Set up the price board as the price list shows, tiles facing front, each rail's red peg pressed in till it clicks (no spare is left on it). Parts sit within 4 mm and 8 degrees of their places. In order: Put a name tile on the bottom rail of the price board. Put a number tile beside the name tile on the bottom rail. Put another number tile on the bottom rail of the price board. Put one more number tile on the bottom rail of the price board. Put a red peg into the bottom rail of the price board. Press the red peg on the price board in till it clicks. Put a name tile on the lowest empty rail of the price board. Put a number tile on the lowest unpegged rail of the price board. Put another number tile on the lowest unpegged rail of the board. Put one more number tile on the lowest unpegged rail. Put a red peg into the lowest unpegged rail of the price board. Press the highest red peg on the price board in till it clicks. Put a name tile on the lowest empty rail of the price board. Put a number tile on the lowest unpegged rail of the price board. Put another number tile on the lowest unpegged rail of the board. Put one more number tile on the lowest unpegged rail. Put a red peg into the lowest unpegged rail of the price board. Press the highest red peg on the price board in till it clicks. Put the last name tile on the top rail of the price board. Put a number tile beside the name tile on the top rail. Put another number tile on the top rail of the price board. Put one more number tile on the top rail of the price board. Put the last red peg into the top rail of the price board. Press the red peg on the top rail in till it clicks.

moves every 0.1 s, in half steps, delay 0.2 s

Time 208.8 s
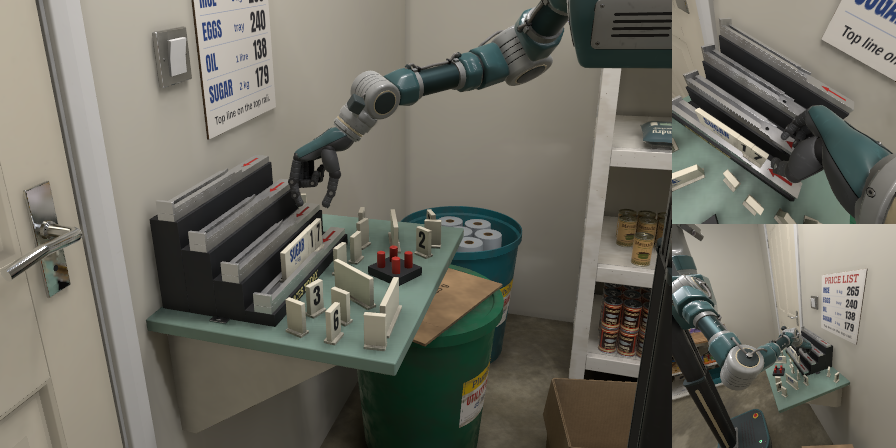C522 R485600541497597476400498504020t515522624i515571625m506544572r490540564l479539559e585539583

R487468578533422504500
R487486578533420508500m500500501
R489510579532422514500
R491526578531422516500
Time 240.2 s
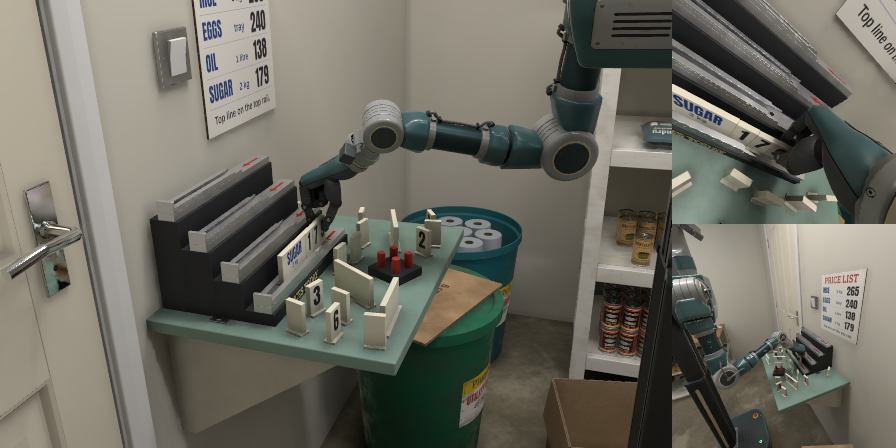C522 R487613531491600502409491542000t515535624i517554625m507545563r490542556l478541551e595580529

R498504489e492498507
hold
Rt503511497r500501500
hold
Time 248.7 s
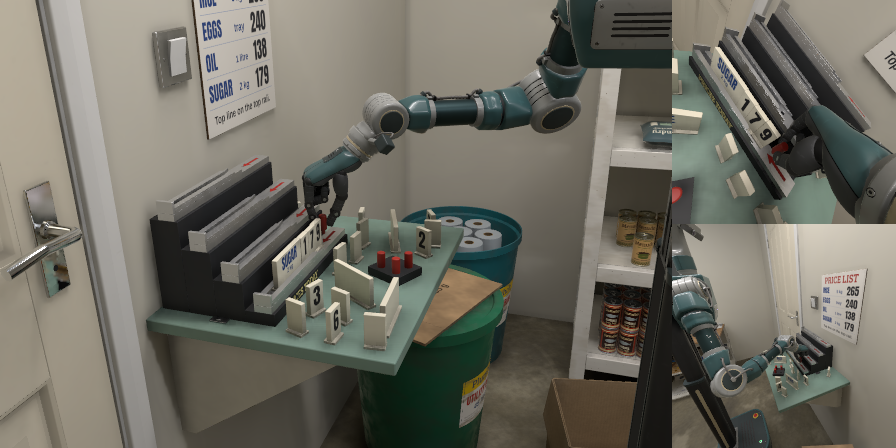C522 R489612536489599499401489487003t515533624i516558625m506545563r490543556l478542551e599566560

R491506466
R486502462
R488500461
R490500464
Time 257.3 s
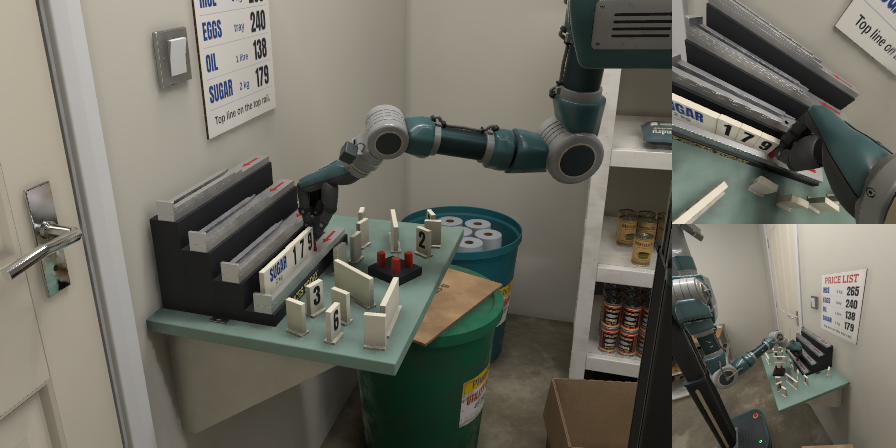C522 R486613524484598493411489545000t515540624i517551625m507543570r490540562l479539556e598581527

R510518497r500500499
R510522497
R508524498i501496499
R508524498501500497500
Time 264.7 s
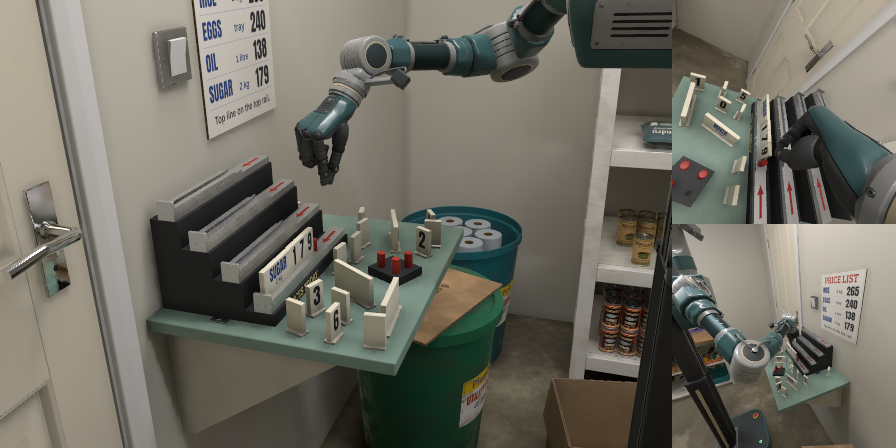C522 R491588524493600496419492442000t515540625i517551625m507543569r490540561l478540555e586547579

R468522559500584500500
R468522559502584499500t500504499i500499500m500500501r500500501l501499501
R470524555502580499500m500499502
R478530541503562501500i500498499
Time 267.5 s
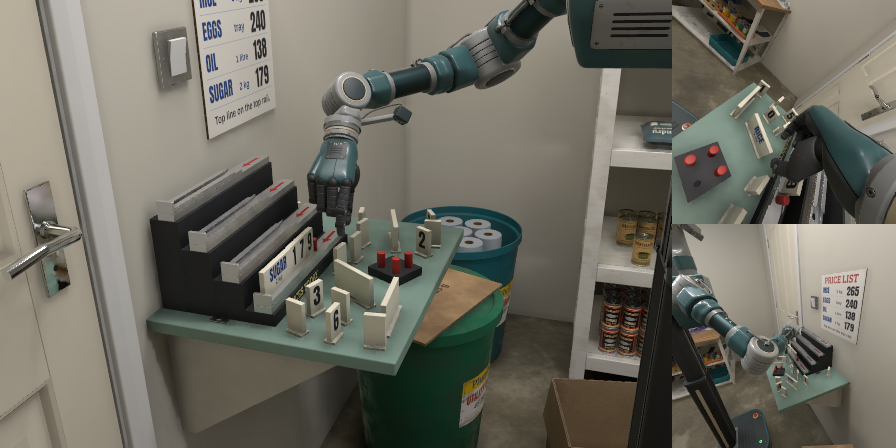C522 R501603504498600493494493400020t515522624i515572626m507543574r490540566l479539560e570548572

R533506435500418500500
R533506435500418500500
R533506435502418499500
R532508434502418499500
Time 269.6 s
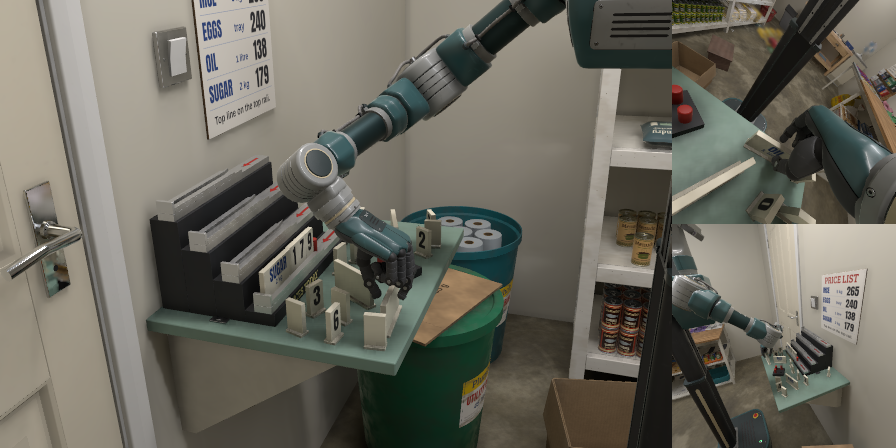C522 R516621475507600498596493472011t515527624i515563626m507543574r490540566l479539560e540553536

R502504499t500504500i501494500
R501500497t500504500i501494500
Rt500504500i501494500
Rt500504500i501494499
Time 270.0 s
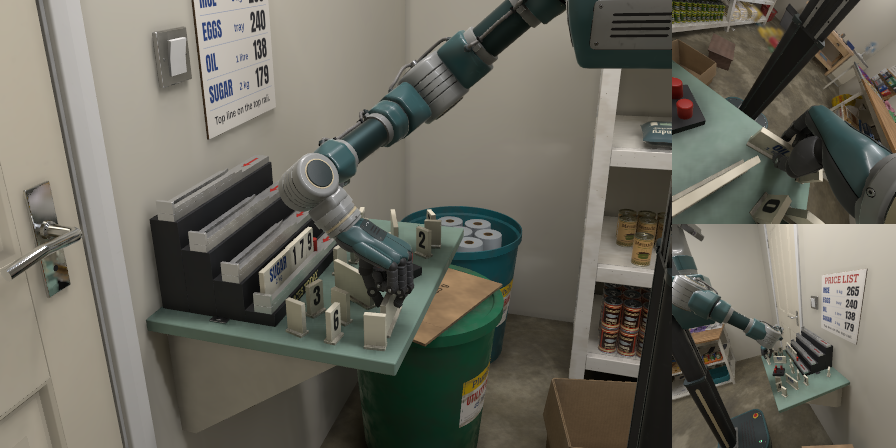C522 R516623475506600498596493472004t515531624i516557626m507543574r490540566l479539560e540553535

Rt500504500
Rt500503499i500495498r500500499
Rt501507498i501492497m500500498r500500497l500500498
Rt501511496i502487495m500500497
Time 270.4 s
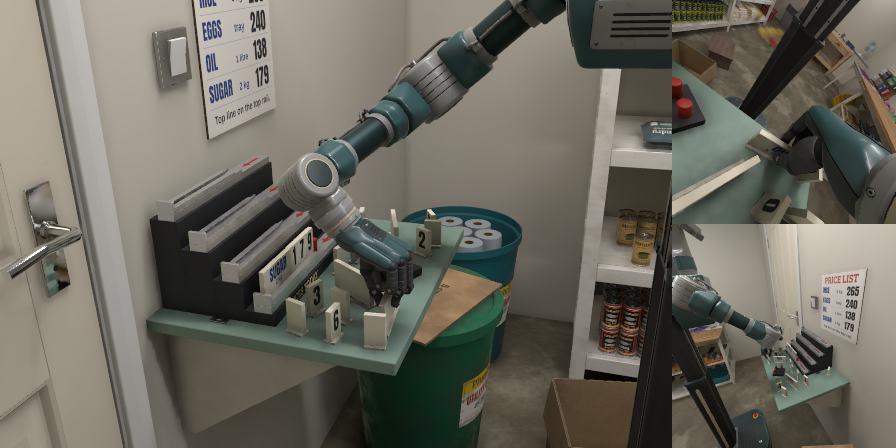C522 R516622475506600498596493472000t515533625i517554626m507543574r490540566l479539560e540553535

Ri502488496m500500497r500500497l501500497
Rt501512497m500500497r500500497l501500497
Rm500500497r500500497
R502496499m500500497r500500497l500500498
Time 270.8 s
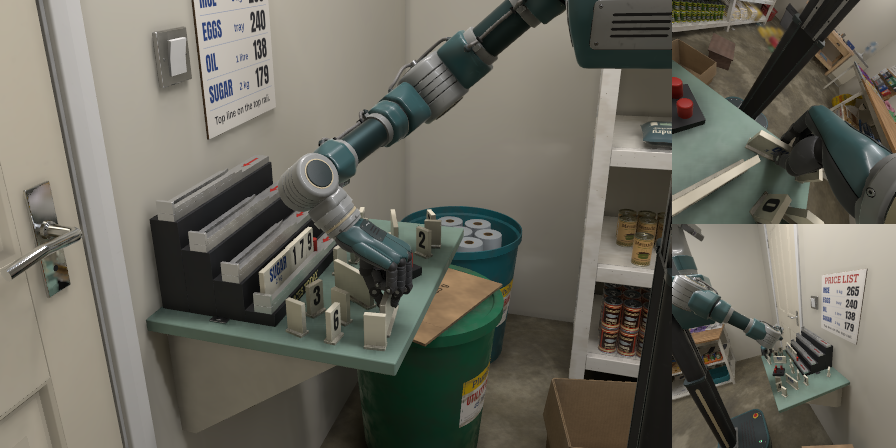C522 R516623475506600498596493472000t515533624i516552626m507543571r490540563l479539557e540553535

R502480499t502511496m500500497r500500497l500500498
R499460503498504501500
R493438516498522501500m500500497r500501497l500501498
R486428532500542500500
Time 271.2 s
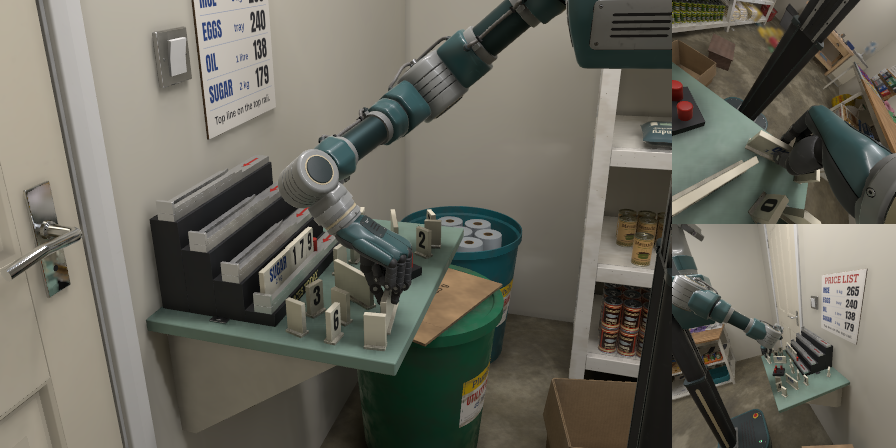C522 R516619475506600497595493471000t515534624i516553626m507543567r491540559l479540554e540553537

R477430547500562500500
R472442557499576498500m500501498r499501498l500501498e546482587
R470448563499582498500
R469450561500582500500
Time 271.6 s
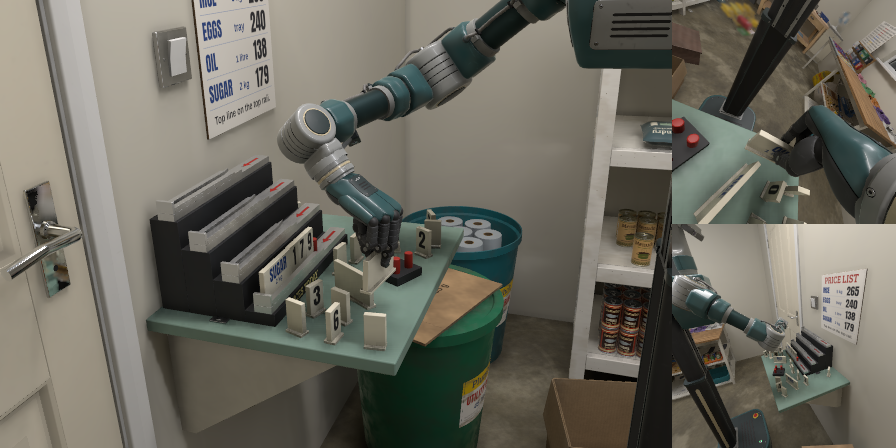C522 R511605484504600495577493436000t515534624i516552626m507544565r490541557l479541552e547549553

R470450558500582500500m500501499r500502499
R470450558500582500500
R471450560500582500500
R471454560500582500500
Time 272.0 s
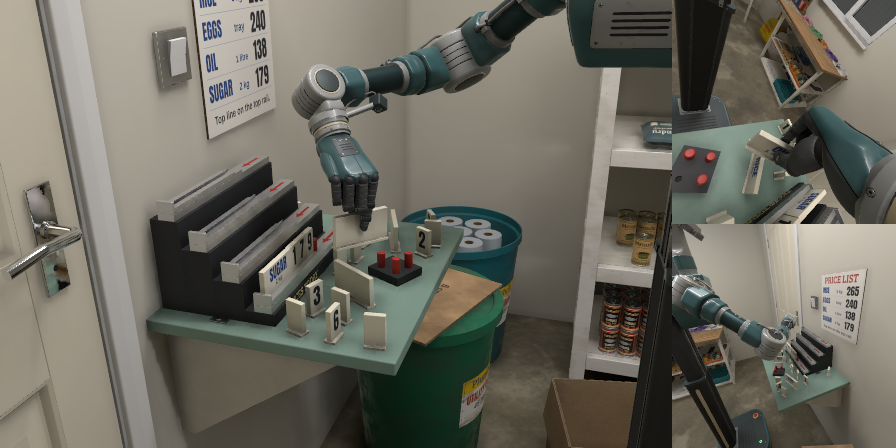C522 R505595497501600493528493404000t515534624i516552626m507545563r490543556l478541551e560546568

R471462560500582500500
R470472558500582500500e560474545
R470484558500582500500
R470496558500582500500
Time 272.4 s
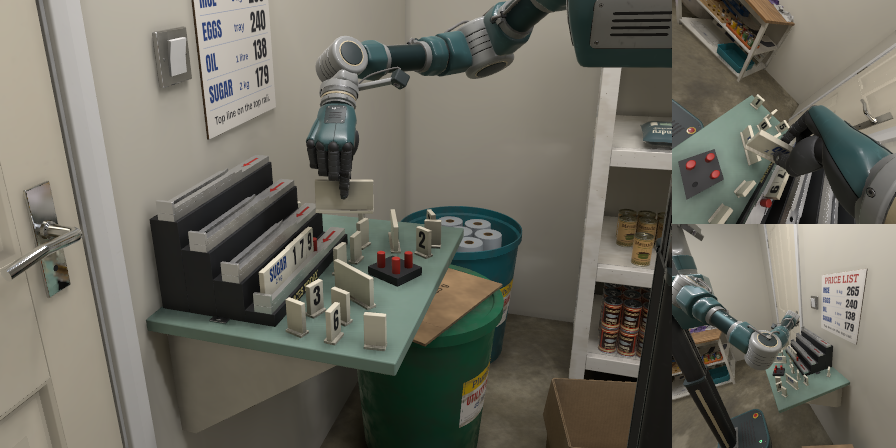C522 R498587510497600493471492405000t515534624i516552626m507545563r490543556l478541551e573541579

R470508558498582501500
R470516558499582503500
R470520558501584502500
R470520558500584500500
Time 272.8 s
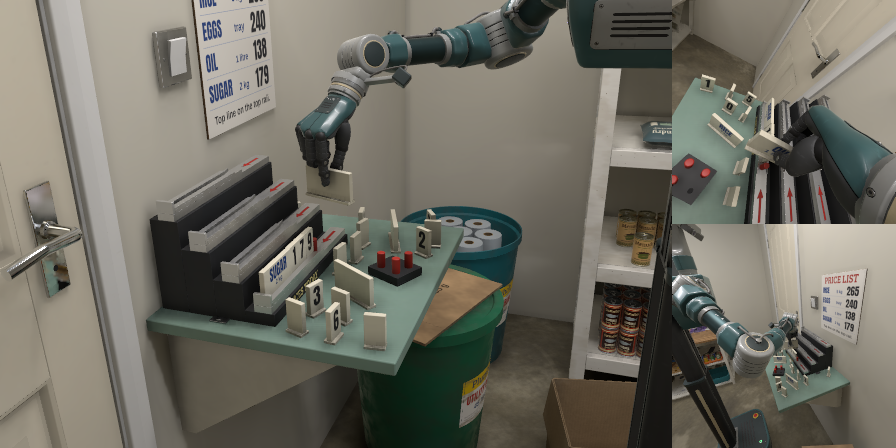C522 R491588523493600495423491436000t515534624i516552626m507545563r490543556l478541551e583540582

R468520559500584500500
R468520559502584499500
R468522559502584499500
R470524555503580501500
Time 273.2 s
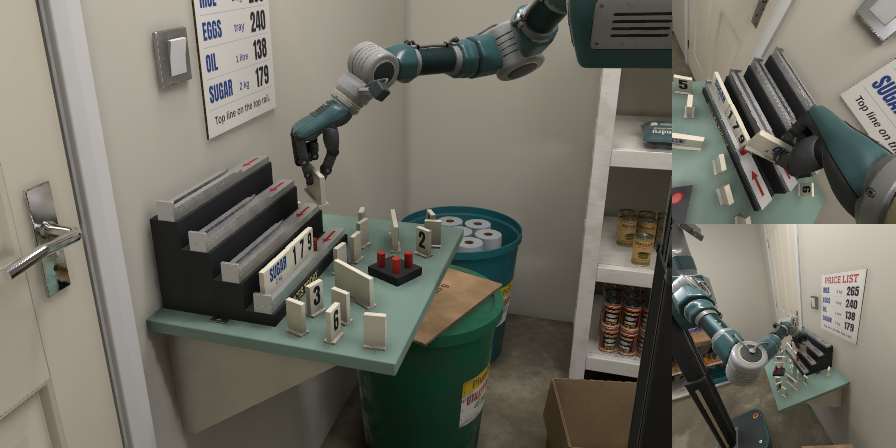C522 R485591535491600499401491490000t515534624i516552626m507545563r490543556l478541551e586547578

R478530541503562501500
R487532524502540499500
R496526509502520499500
R499510503
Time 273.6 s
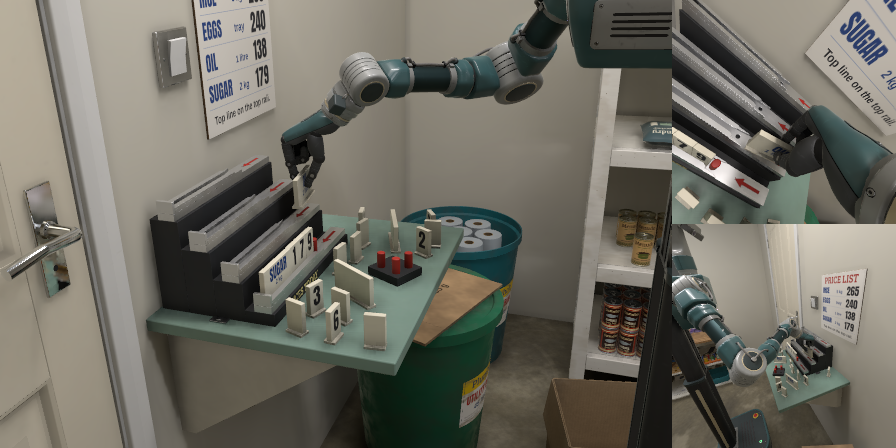C522 R480597545492600502406491533000t515534624i516552626m507545563r490543556l478541551e583556570

hold
hold
hold
R500506496500502500500
R496512493498506501500
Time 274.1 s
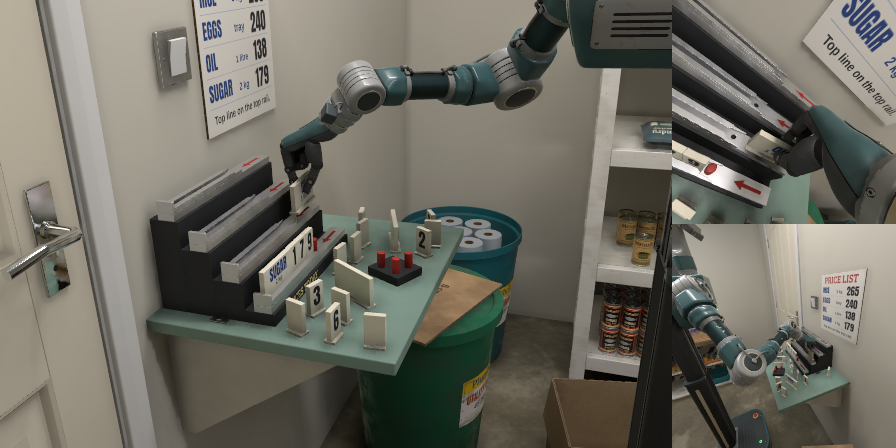C522 R479599546491600503407491536000t515534624i516552626m507545563r490543556l478541551e583557569

R491516482498508501500
R489516474498506501500
R491512473
R493506481
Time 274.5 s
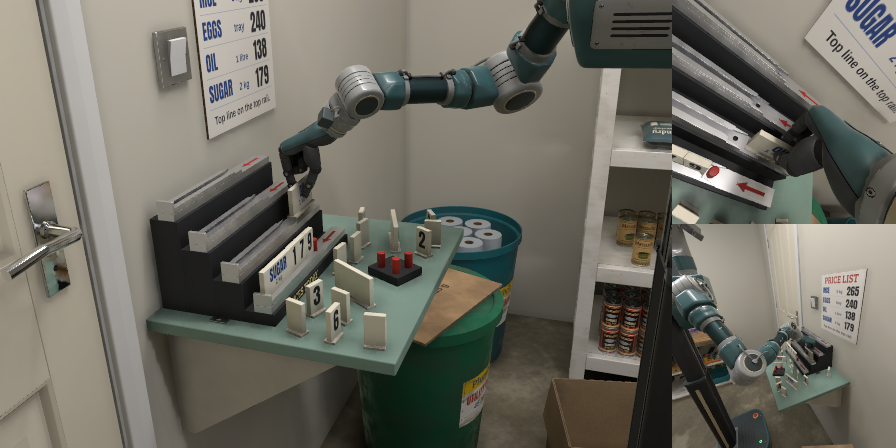C522 R478601544491600503409491539000t515534624i516552626m507545563r490543556l478541551e581559566

hold
hold
hold
R501500495t501506499i501494498
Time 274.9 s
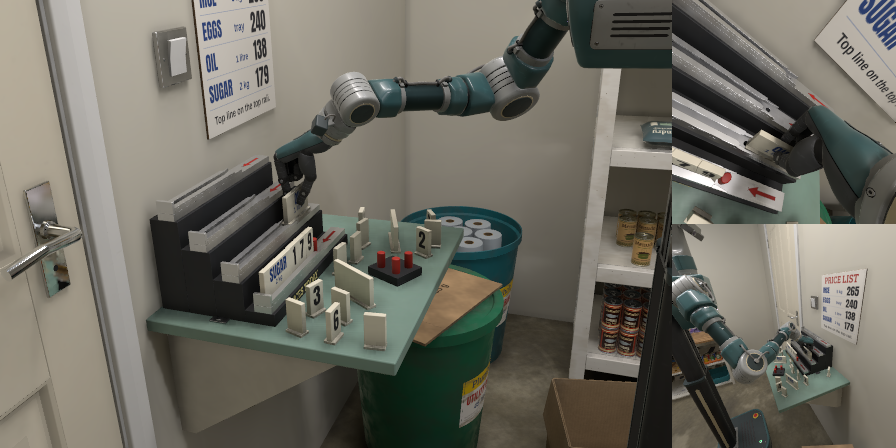C522 R476602541491600502409491540000t515534624i516552626m507545563r490543556l478541551e580560564

Rt499500500i500499500
Rt500499500i500501500
Rt500498500i500502500
Rt501498500i500502500
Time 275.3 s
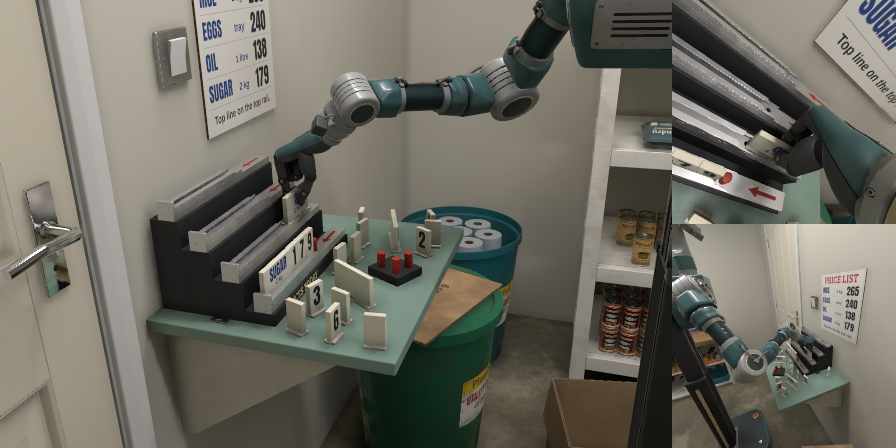C522 R476602540491600502409491540002t514532624i516554626m507545563r490543556l478541551e580560564

Rt501498500i500504500
R501498497t501492500i498517499m500499504r500498504l500500502
R501492497t501485499i498527497m500499506l500499503
R502478499t500489500i498520497r500498507l501498506
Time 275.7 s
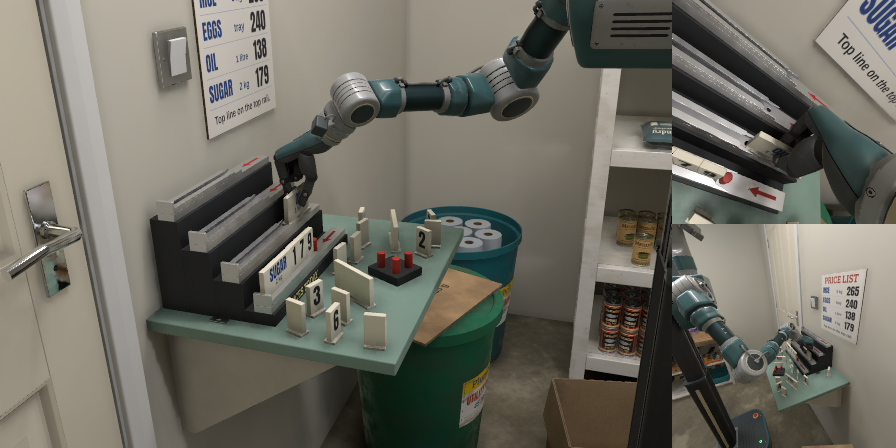C522 R476603540491600502409491540007t515529624i516556627m507545563r490543556l478541551e580561564

R505464492500498500500t500496500i500508499m500498505
R515452467500480500500t500503501i500500502m500500505r500500503l500500503
R528446434500460500500t500504500m500500505r500500502l500500502
R538450409500446500500i500498501r500500502l500500502
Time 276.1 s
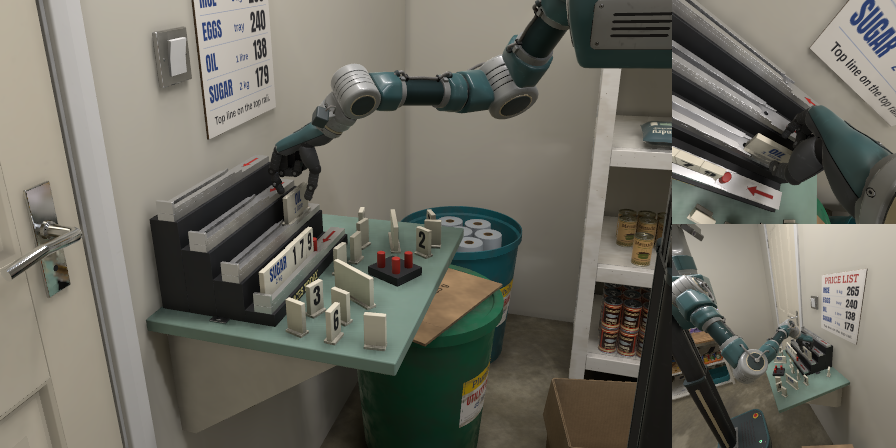C522 R478596538491600502407491535024t515519624i515574625m507543571r490541563l479539557e580559566

R542458395500440500500
R542464392500436500500r500500502e493478519
R543468390502434499500l500500501e484478517
R545478389502434499500e477484509
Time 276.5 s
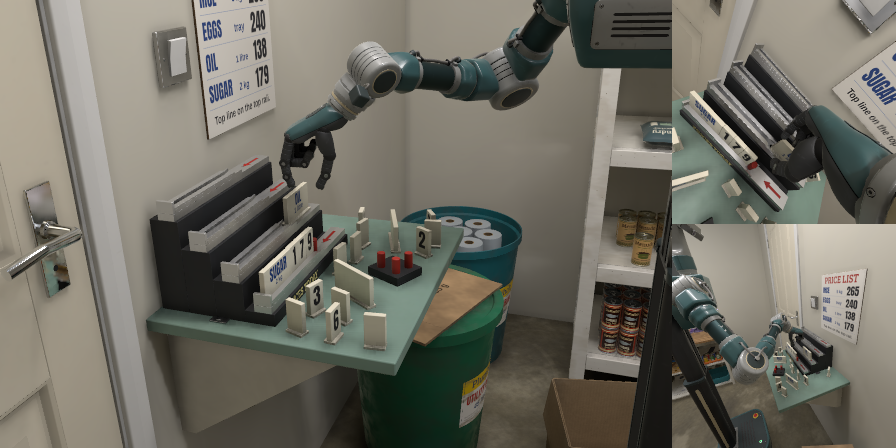C522 R486587518491600499401491495021t515522624i515572626m507544574r490541565l479539559e580555570

R544492387499434498500
R545512389499434498500
R543528390499436498500
R541544393500438500500
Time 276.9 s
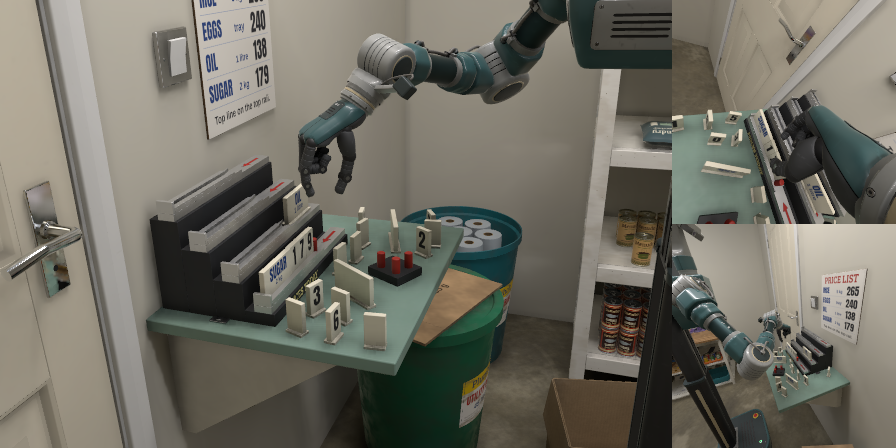C522 R495586496493600496413492451021t515522624i515572626m507544574r490541566l478539560e575554569

R539554399500440500500
R539558402500442500500
R539560402500442500500
R538562404500444500500
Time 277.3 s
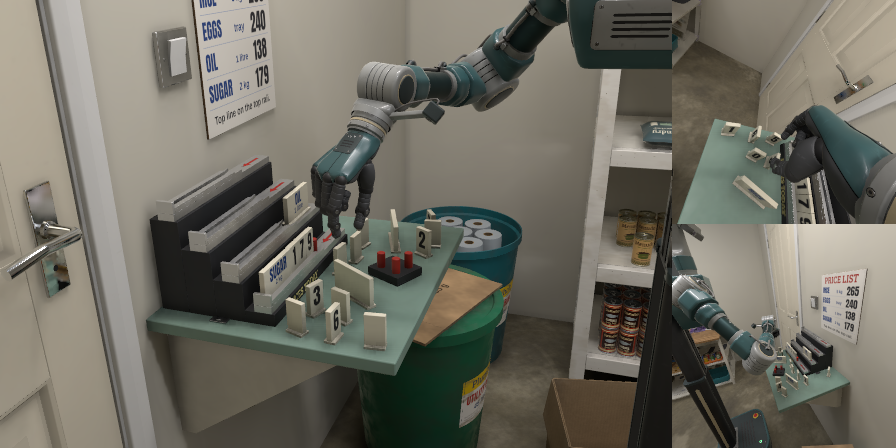C522 R503596475495600494442492419021t515522624i515572626m507544574r490541566l478539560e568556563

R535560415500450500500
R523552442500466500500
R513544471500482500500
R505526490
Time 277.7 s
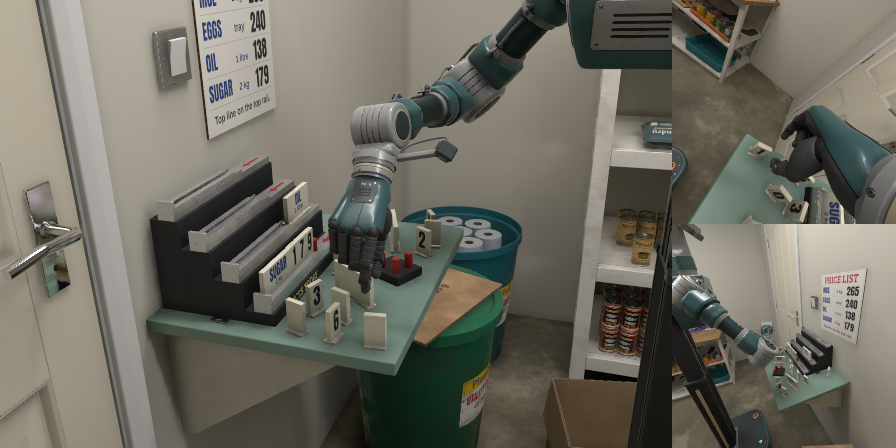C522 R509608458497600493472493404021t515522624i515572626m507544574r490541566l478539560e560559554

R503510498
hold
hold
hold
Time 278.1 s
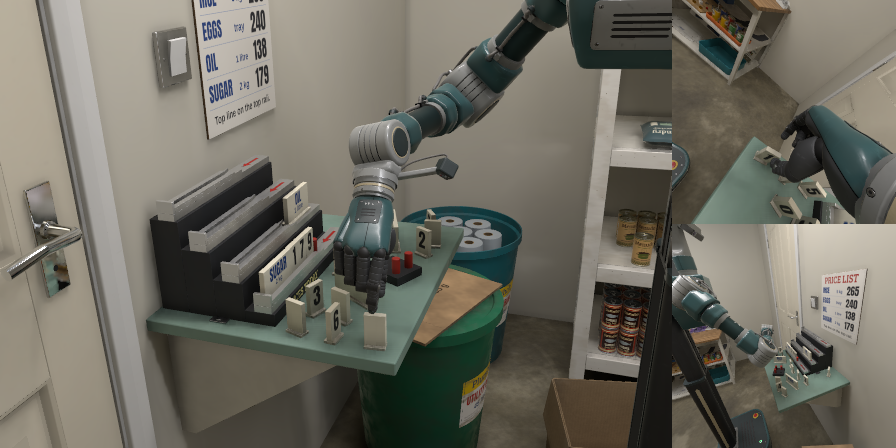C522 R510611457498600493475492403021t515522624i515572626m507544574r490541566l478539560e560560552

R499512498t500504500i500494499
R498528497
R498542497i500494500
R499546498t500503500i500496500
R501538497t499503500i500496500
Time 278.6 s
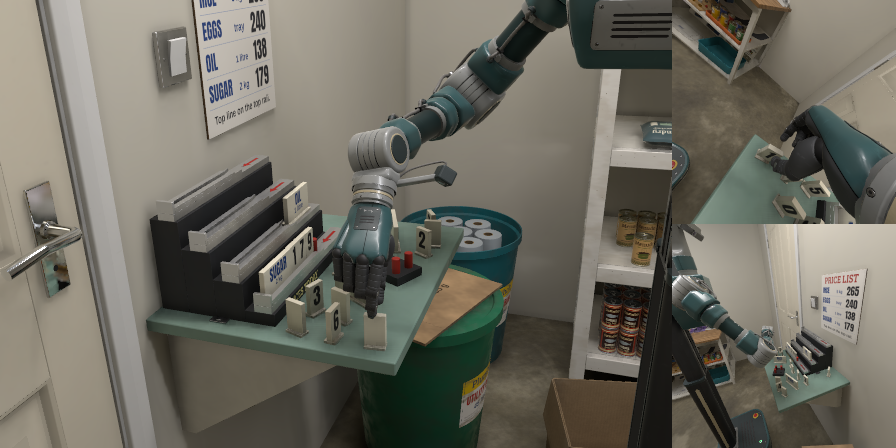C522 R509616457498600493475492404015t516526624i515566625m507544574r490541566l478539560e560561551

R501526497t499503500i500495500
R501512497t499504500i500496500
R502504499t500504500i500496500
Rt500504500i500495500
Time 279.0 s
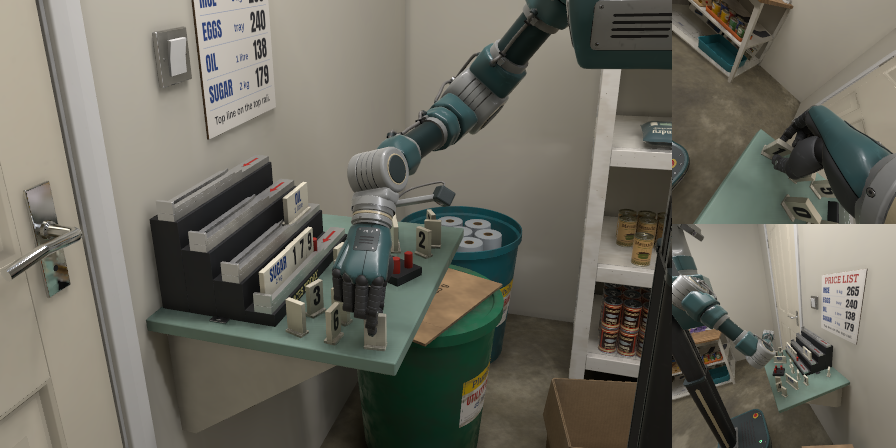C522 R509622457498600493475492404009t515529624i515562625m507544574r490541566l478539560e561563550

Rt500504500
Rt500504500i500495500
Rt500504500i501495500
Rt500504500i501495500
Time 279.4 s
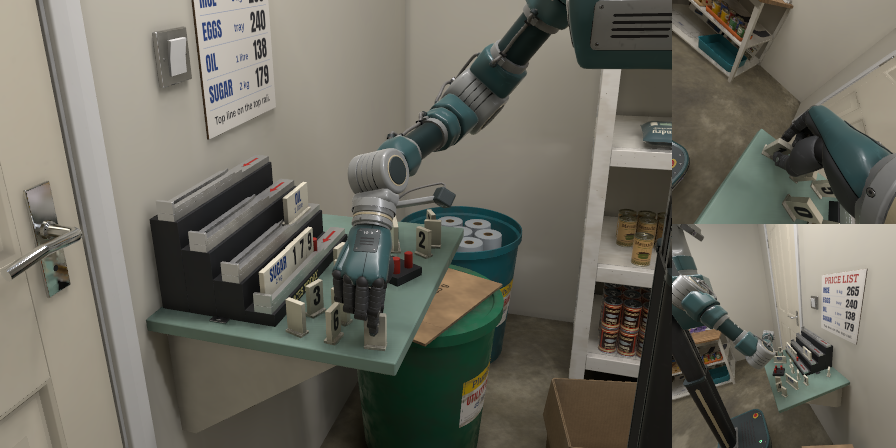C522 R509622457498600493475492404002t515533624i516557626m507544574r490541566l478539560e561563550

R501496497t500502500i500497499
R501480497t501506498i501493497m500500499r500500499l501500499
R502460503500502500500t502511496i502489495m500500497r500500497l501500497
R502442527500514500500
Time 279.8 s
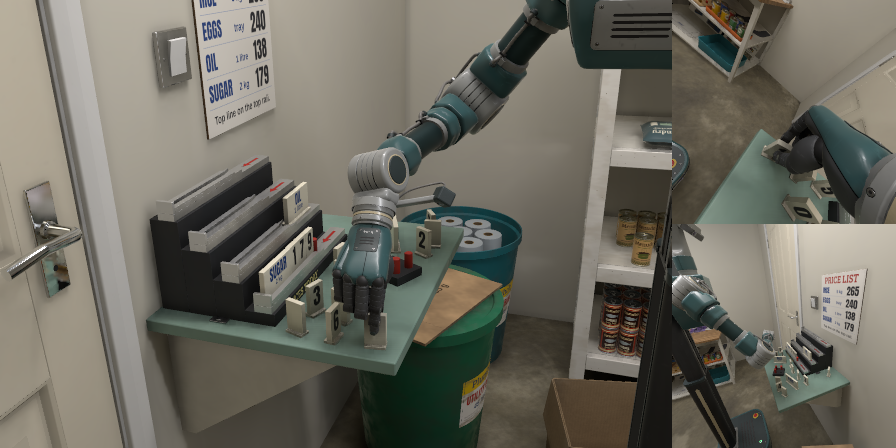C522 R509621457498600493475492404000t515534625i516555626m507544574r490541566l479539559e561562550

R503434555500530500500t501512496i502489496m500500497r500500497
R505438586500546500500m500500497r500500497l500500498
R507448604498556501500m500500497l500500498
R506456614500560500500m500500497r500500497l501501498
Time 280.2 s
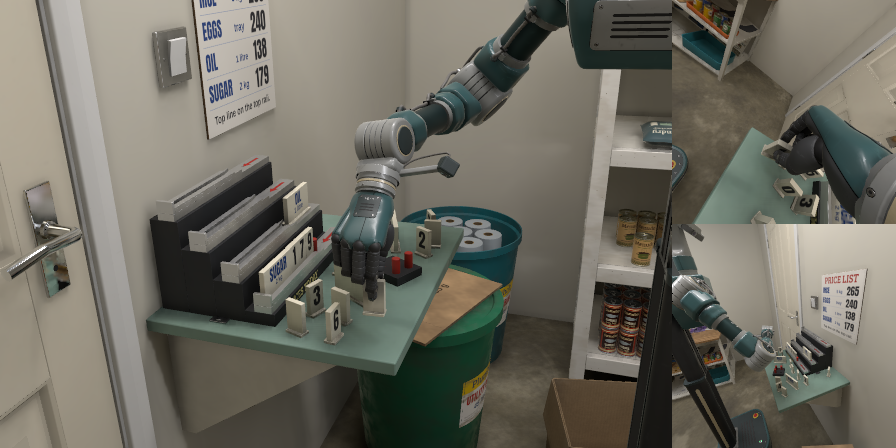C522 R509608468496600493457492410000t515535624i517554625m507544570r490541562l479540556e568560560

R504458615500562500500m500500497r500500497l501501498
R500460615500562500500
R495464615500562500500t502511497m500500497r500501497l500500498
R487472618501560502500
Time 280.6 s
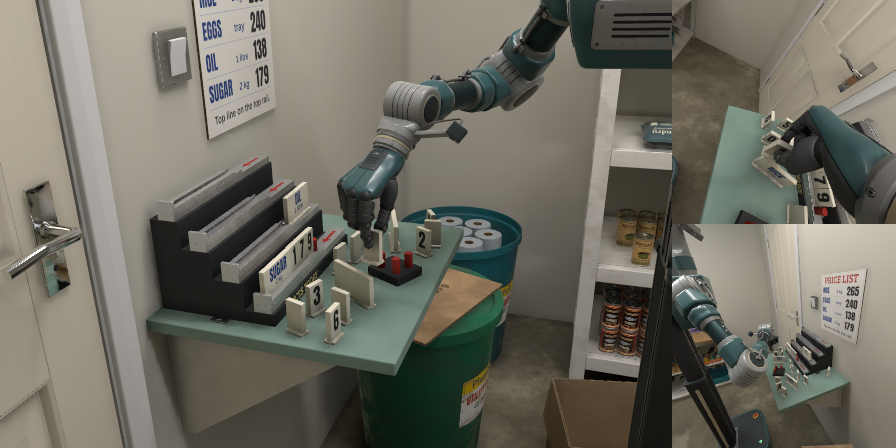C522 R510599492493600494423491437000t515535624i517554625m507544566r490541559l479540554e587555571

R480482617503558501500m500500497l499500498
R471490618502556499500
R466496617500556500500m500501498r499501499l500501499
R463498616501556502500
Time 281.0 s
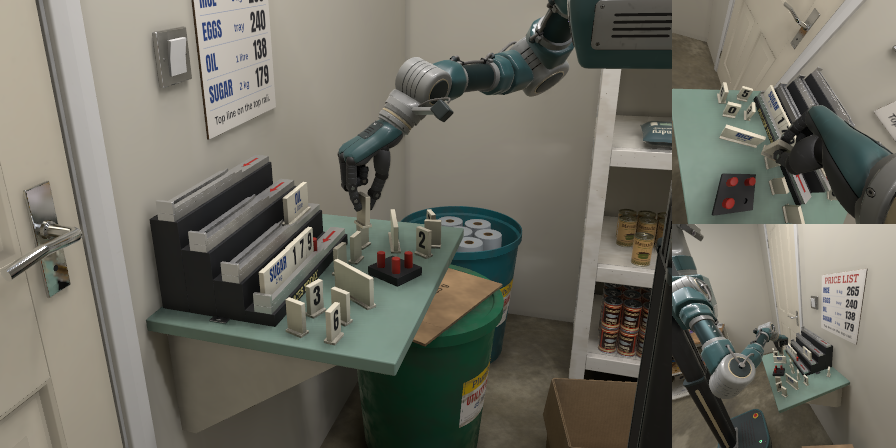C522 R506595517491600497404491473000t515535624i517554625m507544563r491541557l478540552e598551577

R463500616501554502500
R463500616502554499500e499492505
R461500613502552499500
R451506593503544501500
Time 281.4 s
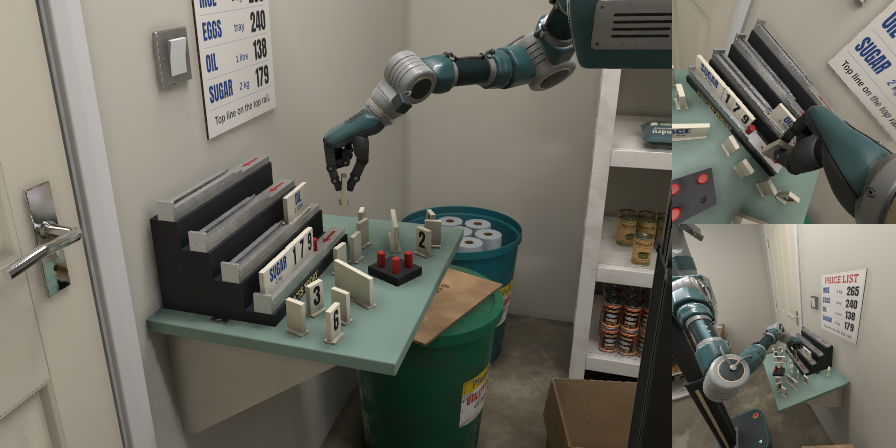C522 R498595542491600500401491512000t515535624i517554625m507545562r490542556l478541551e600549578

R444512569501532502500
R446516538
R456512515
R477508500503500501500
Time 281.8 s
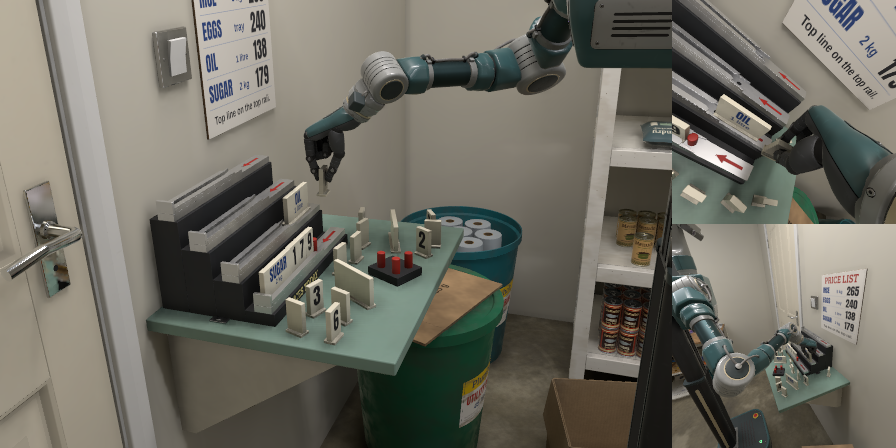C522 R487597558491600502407491535000t515535624i517554625m507545562r490542556l478541551e593552575

hold
hold
R502498496500500500500
hold
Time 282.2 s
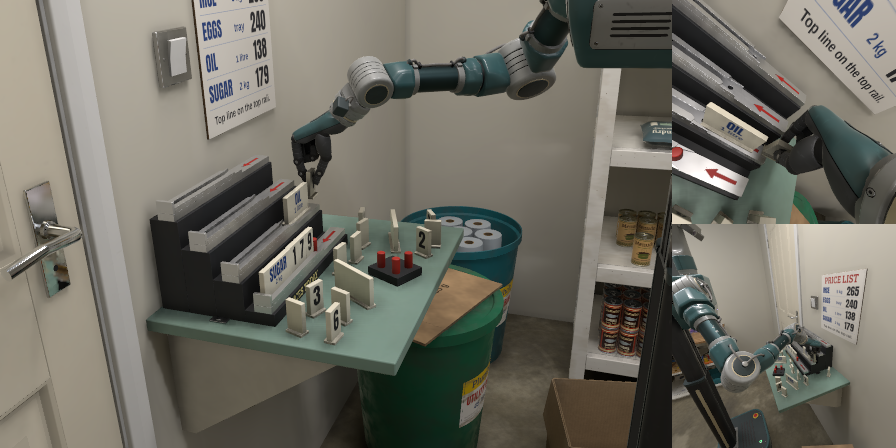C522 R484598558491600503407490535000t515535624i517554625m507545562r490542556l478541551e591553574

hold
R500508496497504499500
R499514491497510499500
R495518477497510499500
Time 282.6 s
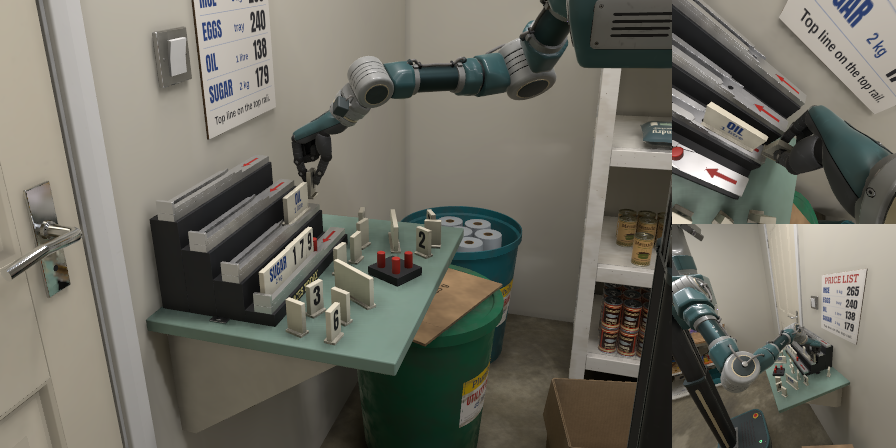C522 R484599558491600503407491536000t515535624i517554625m507545562r490542556l478541551e591553574

R491514466497508499500
R485508456
R483500452
R483498449
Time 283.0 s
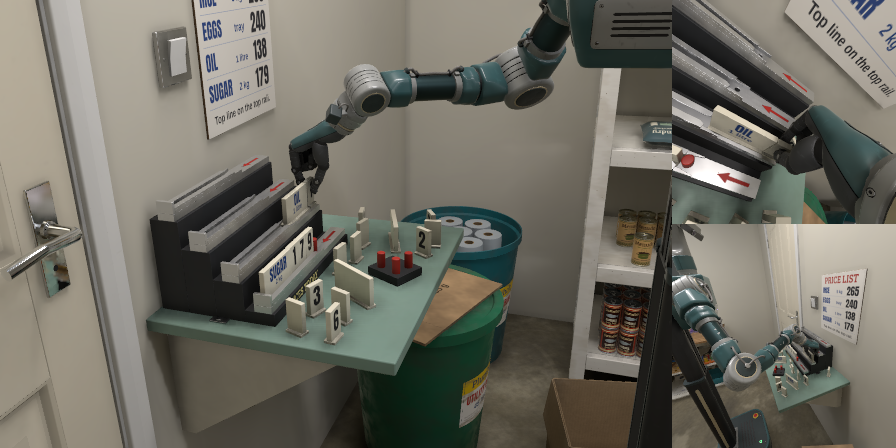C522 R482602552492600501409492541000t515535624i517554625m507545562r490542556l478541551e587558569

R484498451
R483498449500500500500
R483498449e470510478
R484500451
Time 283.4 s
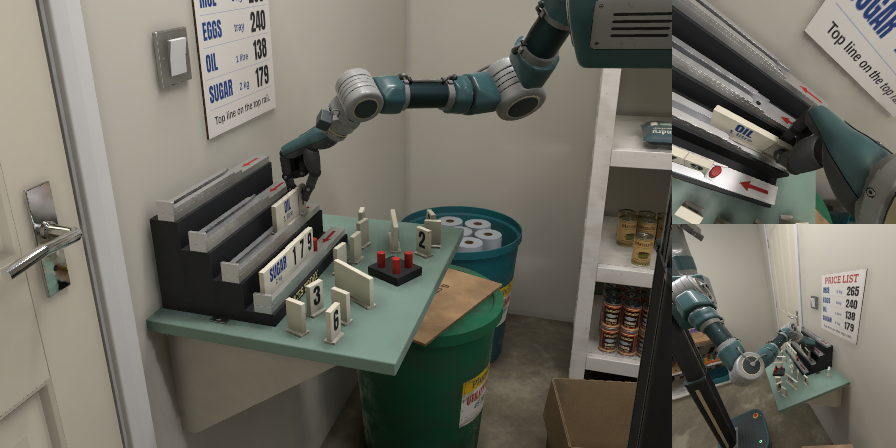C522 R478602543492600501409492541000t515535624i517554625m507545562r490542556l478541551e582561563

R485500455502500499500
R488502465503500498500
R494502478506500499500
R498500489
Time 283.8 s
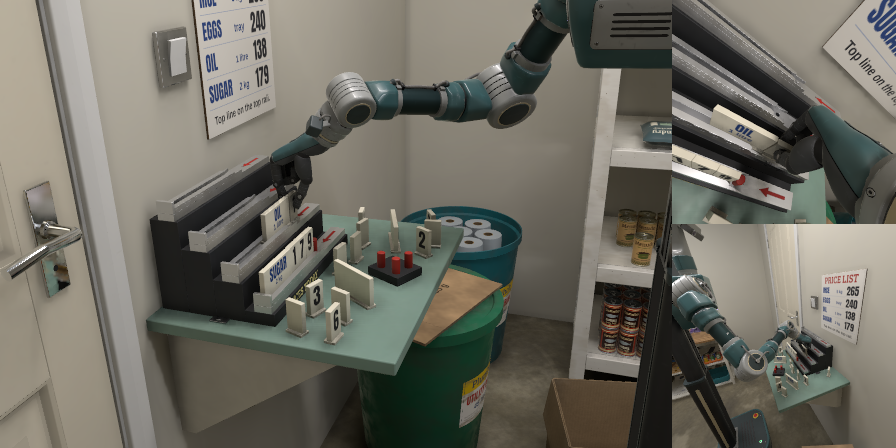C522 R475602534493600502409493541000t515535624i517554625m507545562r490542556l478541551e576564559

hold
R501500497
hold
hold
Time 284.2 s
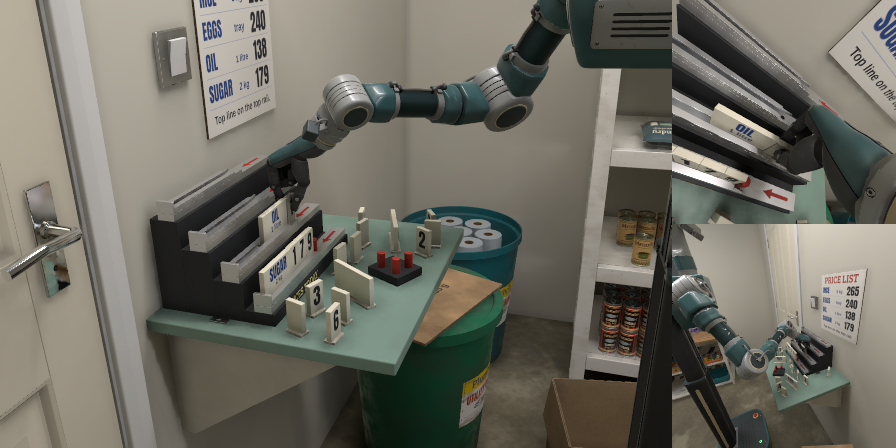C522 R474602533493600504409492541000t515536624i517554625m507545562r490542556l478541551e575564558

Rt503511496r500501499
hold
R501502497
hold
hold
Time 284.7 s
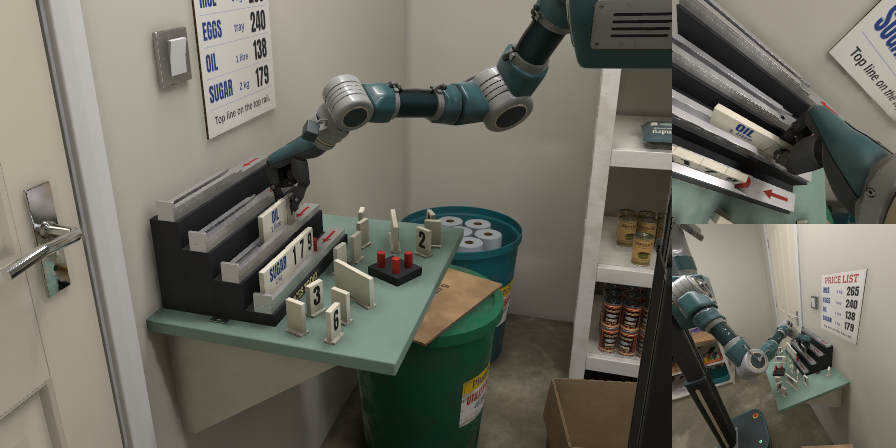C522 R474602533493600504409492541000t516536624i517554625m507545562r490543556l478541551e575564558

hold
R502502496502500499500t501506498i501494498
Rt500500501i500499500
Rt500499500i500501500
Rt500498500i500502500
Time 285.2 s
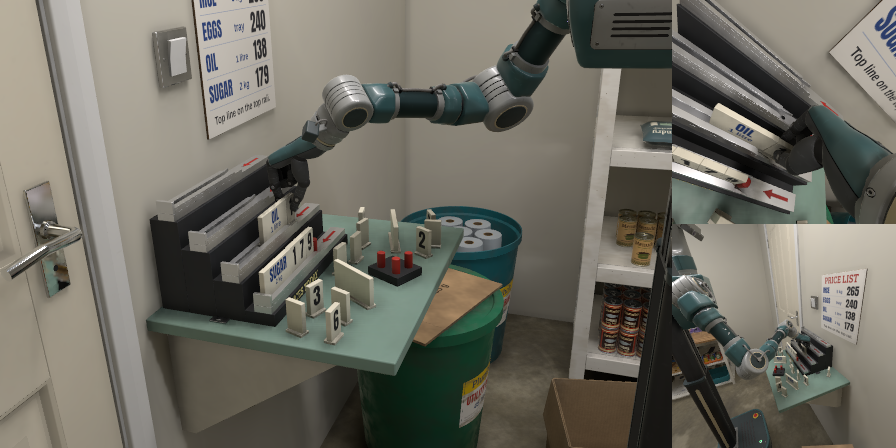C522 R474603533493600504409492541000t515535624i517555626m507545562r490543556l478541551e575564557

R501500497t501498499i500502499
Rt500497500i499503500
R501496497t500492500i499510500m500499504r500498504l500500502
R501490497t500488500i499514500r500499504l500499503
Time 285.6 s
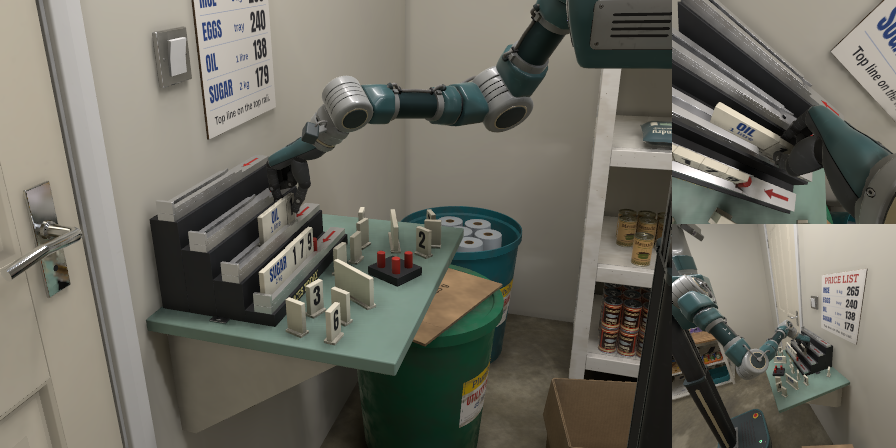C522 R474603533494600504409493541004t516533624i516557625m507545562r490543556l478541551e575564557

R503476501t499491500m500499508r500498507l501498506
R509464506t500496500m499500505l501498505
R534458529500494500500m499500506r500500504l500500503
R562464551500488500500m500500504r500500502l500500502
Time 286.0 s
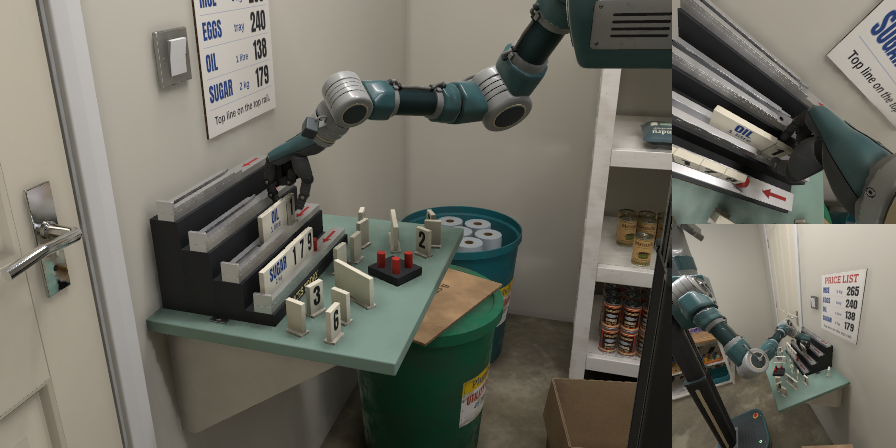C522 R475599533493600504409492541020t515522624i515571625m507544570r490541562l479539556e575563558

R584480573500484500500r500500502l500500502e594452581
R593500577499484498500m500500502e605440581
R591522576499484498500r500500502
R585540570500484500500r500499501
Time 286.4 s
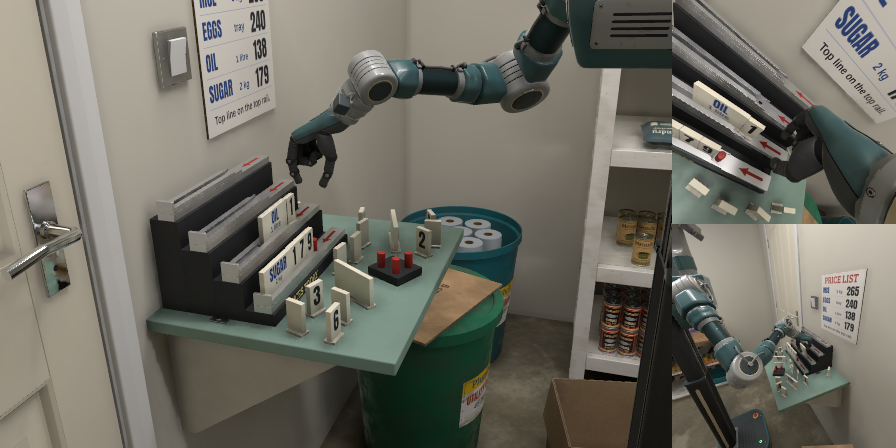C522 R490595547493600504405492532020t515523624i515572625m507544573r490541565l478539559e592554573

R578556567500484500500
R570562561500486500500
R548558541499492498500
R526546519500496500500
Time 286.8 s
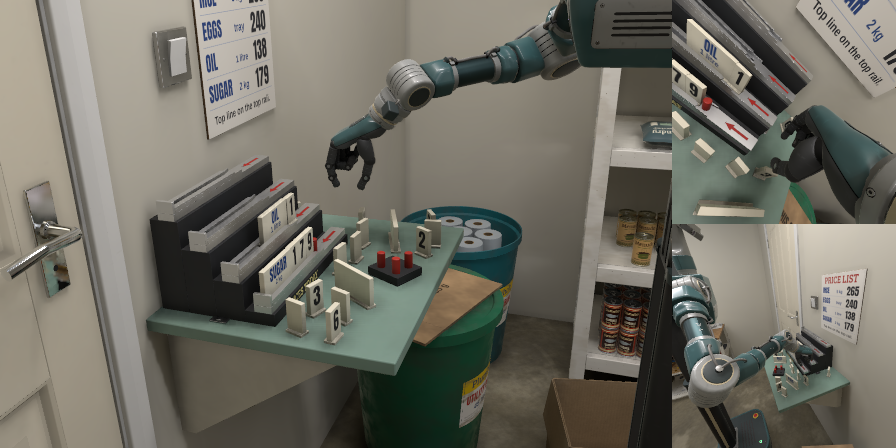C522 R506605561493600503403493521020t515523624i515572625m506543574r490540566l478539559e610542582

R508526502500498500500
hold
R501500497
hold
